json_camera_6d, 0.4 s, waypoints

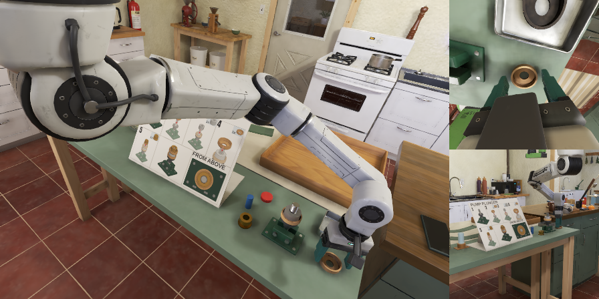R 295 298 641, -10 81 58, 98 19 -9, 71. Base. Camera 609, 11 -81 -58
{"arm": {"position": [0.295, 0.298, 0.641], "rotation": [0.187, -0.558, 0.808, 0.977, 0.193, -0.092], "gripper": 0.071}, "base": [0.000, 0.000, 0.000]}

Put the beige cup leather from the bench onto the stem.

{"arm": {"position": [0.295, 0.309, 0.648], "rotation": [0.187, -0.559, 0.808, 0.977, 0.193, -0.092], "gripper": 0.046}, "base": [0.000, 0.000, 0.000]}
